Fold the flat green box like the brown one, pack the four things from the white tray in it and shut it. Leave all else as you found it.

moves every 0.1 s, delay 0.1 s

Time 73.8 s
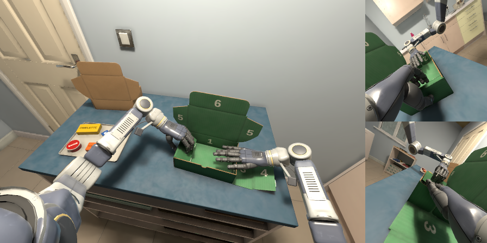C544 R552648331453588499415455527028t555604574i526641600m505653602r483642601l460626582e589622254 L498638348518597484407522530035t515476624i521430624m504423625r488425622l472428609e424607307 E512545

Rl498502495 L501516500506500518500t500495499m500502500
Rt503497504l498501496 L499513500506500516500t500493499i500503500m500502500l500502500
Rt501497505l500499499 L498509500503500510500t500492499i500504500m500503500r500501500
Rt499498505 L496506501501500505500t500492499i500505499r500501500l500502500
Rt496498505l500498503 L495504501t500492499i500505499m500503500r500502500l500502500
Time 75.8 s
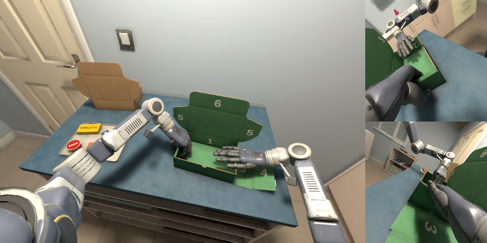C544 R552649331453588498415455527027t551605575i527641600m505653602r483643601l460623586e589622255 L495644349492599493405494530005t516462622i521443624m504440623r488435621l473438609e424603311 E512545

Lt503477490i499513495m500502500r500503499
Rt499498503r500503496 Lt503476489i499514495r500503499
Rt499498503
Rt500497503r500500499
R496512500t500498503r500499501l499499501
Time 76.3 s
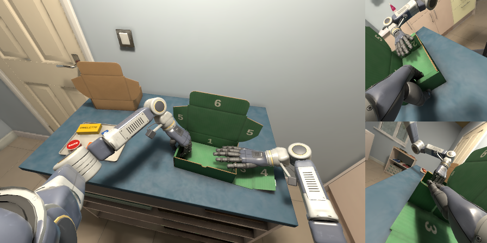C544 R552648331453588498415455527027t551605575i527641600m505653602r482646597l460622586e589622254 L495644349492599493405494530004t516461622i520443624m504441623r488439620l473439609e424603311 E512545

R494512500t498499503
R494511500
R495507499499501499500t496499503
R496496499500502499500t496499503
R497483500502502498500l501499501
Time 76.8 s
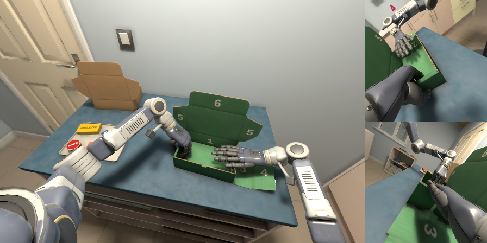C544 R550648331453589499415455528028t551604575i527641600m505653602r482645598l459622586e588623254 L495644349492599493405494530004t516461622i520443624m504441623r488439620l473439609e423603311 E512545

R498467500505503498500l501500500e504499495
R499457499507504498500t503501499l501501499e506497495
R500454499508504498500t505501497
R500460499507503498500t506500497l500501499
R500478499
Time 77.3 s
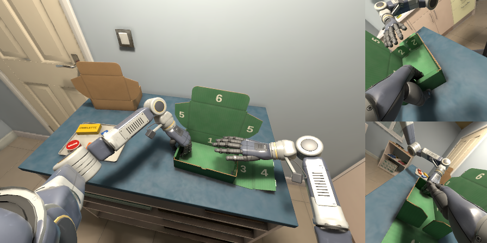C544 R549627332458590513415456528028t554604575i527642600m505653602r482645598l460623586e590622252 L495644349492599493405494530004t516461622i520443624m504441623r488439620l473439609e423603310 E512545

R500494500
hold
R500501500500500500500
Rt501500500i500500499
Rt514488507i499494507m500497504r500499501
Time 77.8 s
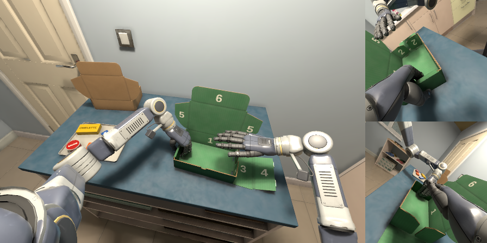C544 R549625331458590513414456528028t557603575i527640601m505653602r482645598l460623585e590622252 L495644349492599493405494530004t516461622i520443624m504441623r488439620l473439609e423603310 E512545

Rt523462524i497483515m500487512r501492507l501498502
Rt509432540i496477517m499471519r503481516l504496505
Rt470413543i496476515m499465517r504474518l507490511
Rt441420526i497483509m500468510r504472516l510484514
Rt453451508i499489505m500482504
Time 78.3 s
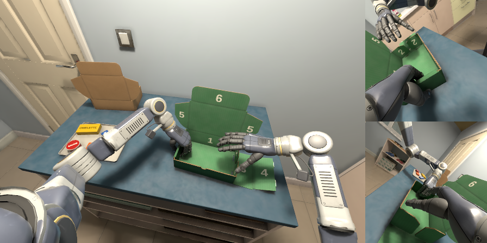C544 R549625331458590513414456528093t533503626i521610622m504611625r487613620l469609599e590622252 L495644349492599493405494530004t516461622i520443624m504441623r488439620l473439609e423603310 E512545

Rt471476498r501490504
Ri500497501m500498500l501498502
Rt494496499m500499500
hold
R499498498500502499500t499505501i500489501m500494500r500494500l501496502
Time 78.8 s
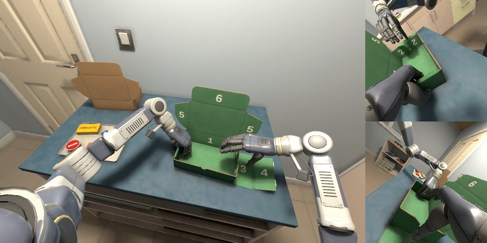C544 R549625331458590513415456528096t515488623i521606624m504607625r488607622l471604602e590622252 L495644349492599493405494530004t516461622i520443624m504441623r488439620l473439609e423603310 E512545

R493494494499509498500t500513501i500483501m500488500r500487500l501492504
R487491490498516497500t500514501i500485501m500488500
R484491490497518497500t500511500i500487500m500488500r500489500l500495503
R482492491497518497500t500505499i500489500m500488500r500488500l500493503
R480493492498517497500t500504498i500495500m500488500r500488500l500492503
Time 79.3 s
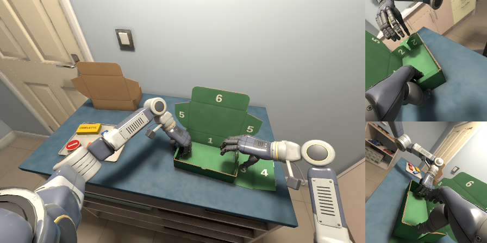C544 R541621327469593520424463554065t515504625i521581625m504587625r488587622l472592608e583627244 L495644349492599493405494530004t516461622i520443624m504441623r488439620l473439609e423603310 E512545

R478494493498517497500t500510500i500496500m500494500r500490500l500488502
R477496495498518498500t500510500m500495500r500495500l500496500
R476497496498518498500t500504500i500497500m500499500r500497500l500495499
R474498497499517498500t500499500i500499500l500500499e486505497
R474498498499517498500t500503500i500498500m500499500l500498500
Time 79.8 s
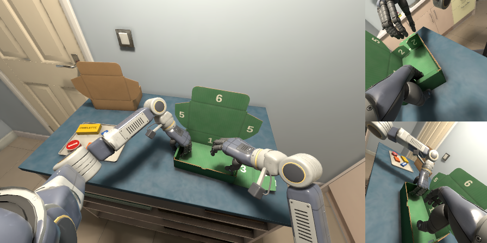C544 R528619325481595526445468577053t515512624i521578625m504581625r488579622l472583609e573632240 L495644349492599493405494530004t516461622i520442624m504441623r488439620l473439609e423603310 E512545

R474499499499517498500t501513499i500493500m500496500
R472500501499517499500t500501500i499500500m500499500
R470501502499518499500t500499500i500503500m500499500
R468503503500518499500
R465505505500519500500
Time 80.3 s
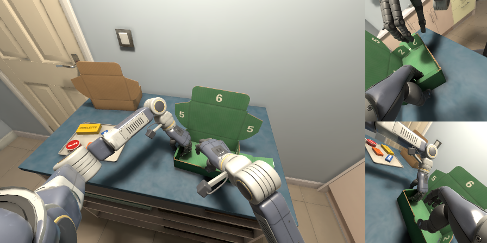C544 R514619326491595528469470590048t515516624i521578625m504579625r488579622l472582609e569631249 L495644349492599493405494530004t516461622i520442624m504441623r488439620l473439609e423603310 E512545

R464507506500518501500t500499500
R465508507501516501500
R470511507501514500500
R478513507501510500500
R487513506500505501500
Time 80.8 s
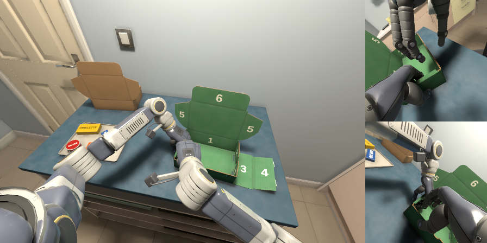C544 R497625330499595531495469595049t515515624i521579625m504579625r488579622l472582609e561626266 L496644349492599492405494530004t516461622i520442625m504441623r488439620l473439609e424603310 E512545

R495508503
hold
R501501499500500500500
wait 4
R502499500
hold
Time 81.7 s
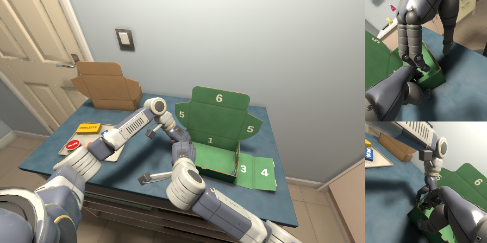C544 R496627331499595531497469595049t515515624i521579625m504579625r488579622l472582609e561627266 L495644349492599493405494530004t516461622i520442625m504441623r488439620l473439609e424603310 E512545

hold
R501504499
R500509498500499500500e504502494
R501513498e505504490 L500509499
R503516499e504506486
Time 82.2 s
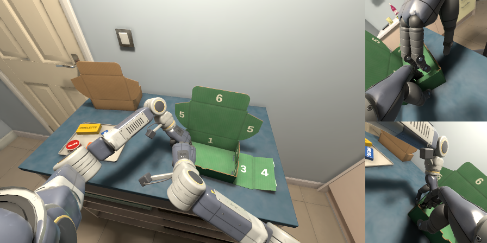C544 R496629330499595531496469595049t515515624i521579625m504579625r488579622l472582609e562628263 L495644349492599493405494530004t516461622i520442625m504441623r488439620l473439609e424603310 E512545

R504519498e504507483 L500510499
R505524499e503507483
R505524501i500496501e502505487 L500511500499501502500
R504523503i499493501e501503494
Ri499491501e500501499
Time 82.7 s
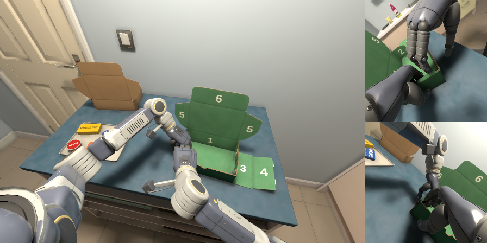C544 R496632330496593537495463593052t515515624i522585625m504579625r488579622l472582609e563630258 L495645350491599493405493530004t515460622i520442625m504440623r488439620l473439609e424603312 E512545

R503522504i499490501
Ri499488501
Ri499487501
Ri498486501
Ri498485501
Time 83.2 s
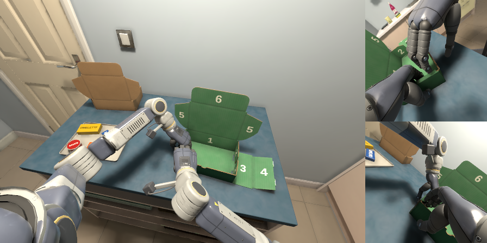C544 R496632331496593538496462593053t515515624i521586625m504579625r488579622l472582609e563631257 L495645350491599493405493530004t515460621i520442625m504440624r488439620l473439609e424603312 E512545

Ri499482500
Ri500479499
Ri500477499
Ri500475498
Ri500473497
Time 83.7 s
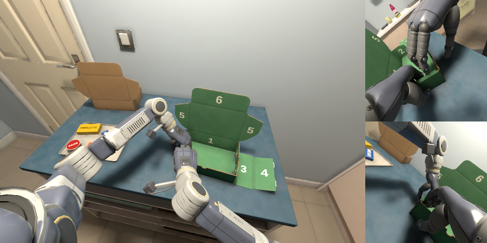C544 R497632331496593538496462592054t515515624i520588626m504579625r488579622l472582609e563631256 L495645350491599493405493530004t515460621i520441625m504439624r488439620l473439609e424603312 E512545

Ri500472497
Ri500471496
R501519500i500470496
R499510500i500469495
R497499500i500468495
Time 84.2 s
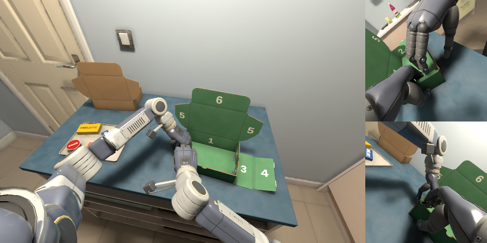C544 R497631331497593536497463593052t515515624i520584626m504579625r488579622l472582609e563630258 L495645350491599493405494530004t515459621i520441625m504439624r488439620l473439609e424603311 E512545

R498485498i500469494
R504473495496498499500i501486497e499489525
R521471489498495500500i501512503
R539481481498491500500i501521504
R548489479500489499500i500518503
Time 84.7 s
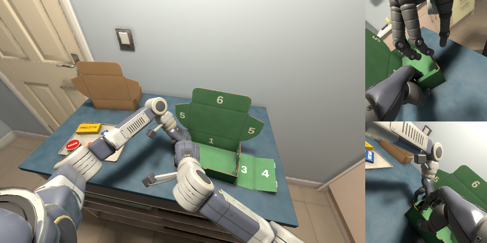C544 R502621327497595531491469595042t515515624i521565624m504579625r488579622l472582609e566629259 L496644349491599492405494531004t516459621i520441625m504439624r488439620l473439609e424603310 E512545

R550492481501489499500
R547495485502488500500i500504500
R543497490504488501500
R544497493506489502500i500501500
R549499494508487502500
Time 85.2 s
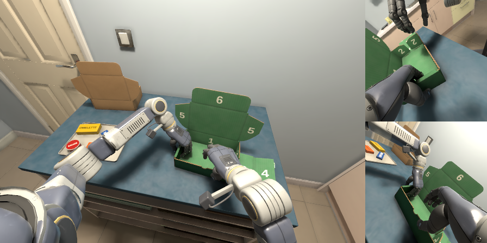C544 R529617318487593534470463588049t515515624i521579625m504579625r488579622l472582609e550634225 L496645349491599492405494531004t516459621i520441625m504439624r488439620l473439609e424603311 E512545

R553501494509486503500 L498510499500500501500
R553501494509487504500
R552502496508489504500
R552504499507491504500
R553505502507492504500
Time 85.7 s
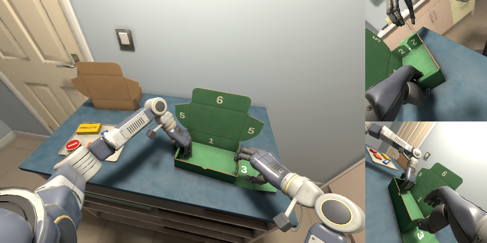C544 R558618316472585544455448573049t515515624i521579625m504579625r488579622l472582609e550635229 L496645349491599493405494531004t516459621i520441625m504439624r488439620l473439609e424603311 E512545

R554507505506493504500
R553510508505494504500
R549513511505494504500e541493507
R542518514505494504500e537492506
R533526515505495503500e529492507
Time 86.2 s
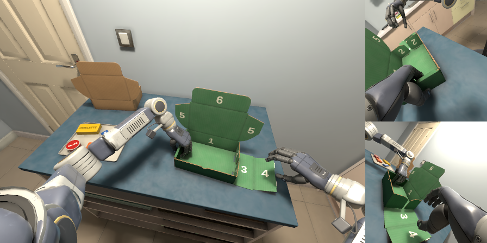C544 R585624321460577549452437560049t515515624i521579625m504579625r488579622l472582609e572632234 L495645349491599493405494531004t516459621i520441625m504439624r488439620l473439609e423603310 E512545

R521532514504495502500
R508535511503495502500
R494530508502495502500 L498510499
R482520506502497502500
R475509506501498501500
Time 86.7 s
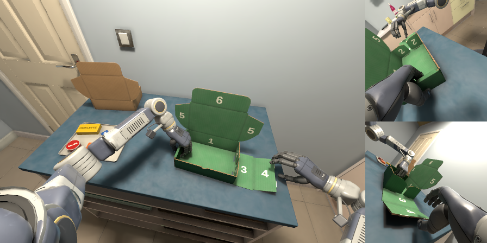C544 R587639327452572550450431552049t515515624i521579625m504579625r488579622l472582609e575631237 L495645349491599493405494531004t516459621i520441625m504439624r488439620l473439609e423603310 E512545

R475497506500497500500
R476483507498495497500
R476467506495490495500
R473458507494487493500t500501500
R467462509494485493500
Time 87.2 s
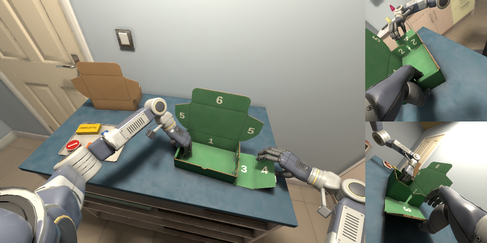C544 R575630330451577541440436548051t514513624i521579625m504579625r488579622l472582609e579629241 L495645349491599493405494531004t516459621i520441625m504439624r488439620l473439609e423603310 E512545

R461471509495485492500t501503500e525486522
R458482509495485492500
R458491510496486492500t503504500
R458496510496487492500
R461502509497490494500t504502500
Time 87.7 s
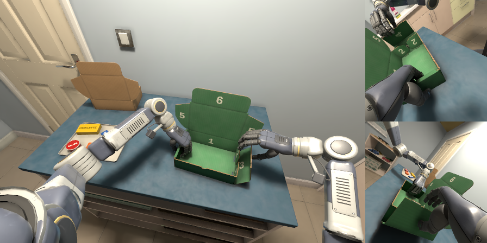C544 R554618334456587520420452534048t513515624i521579625m504579625r488579622l472582609e589622254 L495645349491599493405494531004t516459621i520441625m504439624r488439620l473439609e423603310 E512545

R467509508498495497500t504501500
R479512505t504500500
R497508501501502501500
R515501496501502503500
R534493490501502503500t503500501e509499489
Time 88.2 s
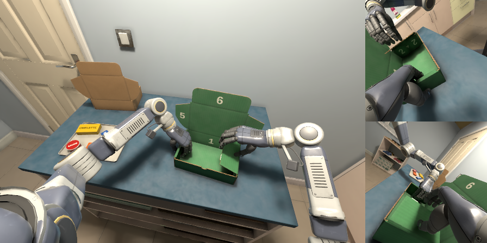C544 R544621336459590515415456530046t515517624i521579625m504579625r488579622l472582609e588622257 L495645349491599493405494531004t516459621i520441625m504439624r488439620l473439609e423603310 E512545

R546487485500501503500t501498501e516494490
R548483480498497503500t500498501
R546485479496493502500t499499500
R545490480495493502500t498500500e524482499
R546497482494495502500e530478492
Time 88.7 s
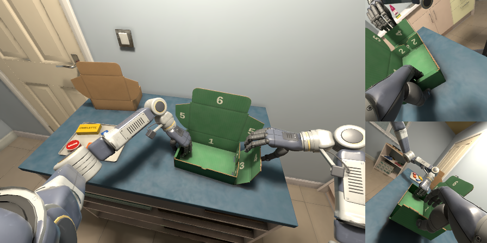C544 R567614327454588510416453527049t517515625i521579625m504579625r488579622l472582609e598616254 L495645349491599493405494531004t516459621i520441625m504439624r488439620l473439609e423603310 E512545

R549505483494496502500e533474487
R540507487495497501500e527477489
R520504494e513487495
R504501499500500500500
hold
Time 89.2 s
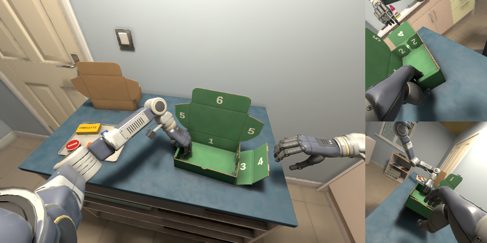C544 R585615320451587501416453526049t516515625i521579625m504579625r488579622l472582609e608607249 L495645349491599493405494531004t516459621i520441625m504439624r488439620l473439609e423603310 E512545

hold
hold
hold
R498500501
hold
hold
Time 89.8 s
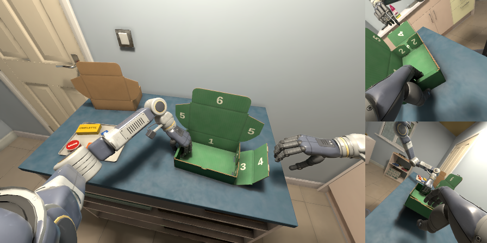C544 R585615320451587501416453526049t516515625i521579625m504579625r488579622l472582609e608607249 L495645349491599493405494531004t516459621i520441625m504439624r488439620l473439609e423603310 E512545

hold
R502519495499502500500e502502488
R503538491500504500500e497510480
R498539494501503502500e491514487
R489529502501501504500
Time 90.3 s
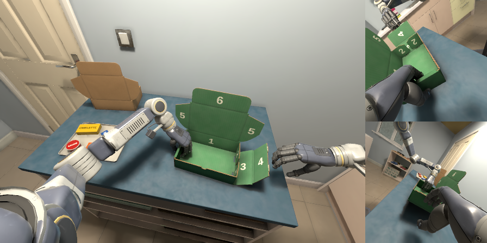C544 R585627318450587503418452529049t516515625i521579625m504579625r488579622l472582609e606611244 L495645349491599493405494531004t516459621i520441625m504439624r488439620l473439609e423603310 E512545

R476515509501500505500
R465503512502500505500
R462495513503500506500
R462492512503500508500e488509505
R463494512503500509500e488508505
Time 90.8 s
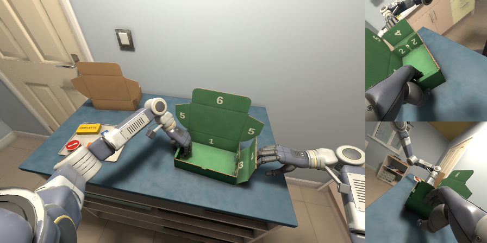C544 R568629324440580506424441527049t516515625i521579625m504578625r488579622l472582609e599617246 L495645349491599493405494531004t516459621i520441625m504439624r488439620l473439609e423603310 E512545

R463498513503500508500e487509506
R464504513500500501500e487508508
R468508511498500494500e490505509
R479507506498500494500m500505502
R491505502
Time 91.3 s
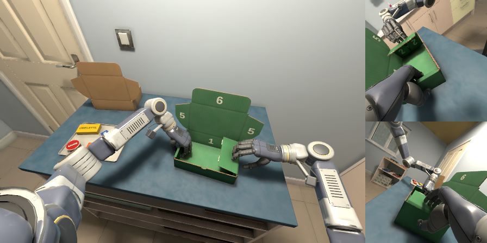C544 R551630330440580506424441527049t516515625i521579625m504579625r488579622l472582609e594620250 L495645349491599493405494531004t516459621i520441625m504439624r488439620l473439609e423603310 E512545

Rm500503501
hold
R500503500500500498500t499505499i500496500r500496500l500496500
R495506501499501492500t499506500i500495500r500495500
R491509502498502486500i500495500r500498500l500496500
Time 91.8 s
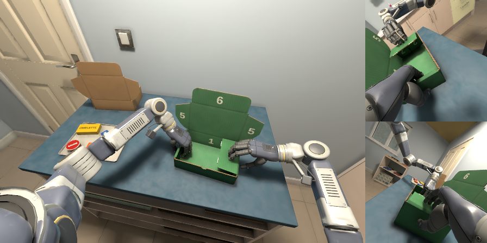C544 R550632330446584507420447528043t515519625i521575625m504581626r488576622l472578609e594620250 L495645349491599493405494531004t516459621i520441625m504439624r488439620l473439609e423603310 E512545

R492510502496501483500t500504500i500498500r500501500l500496500
R495511502494500483500t500505500i500502500l500495500
R496512502494500483500t501507499i500498500m500497500r500499500l500497500
R496513501494500483500i500496500r500499500
R497514501494500482500i500495500
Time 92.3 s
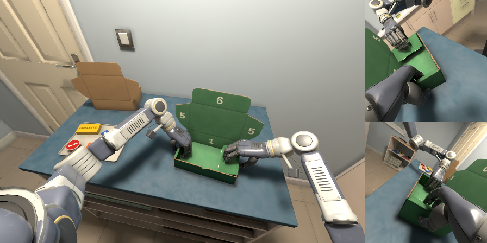C544 R549637331472596499409474532036t515524624i521571625m504579626r488576622l472573609e597616254 L495645349491599493405494531004t516459621i520441625m504439624r488439620l473439609e423603311 E512545

R497515500494500483500t500504499m500499499r500499500e508488513
R498515500494500483500t500506499i500496500m500497500l500498500
R499515500494500484500t500507498i500496499m500497499
R501511500496500489500t500508498i500496499r500498500
R503507499498500494500t500509498i500496499m500498499l500498500
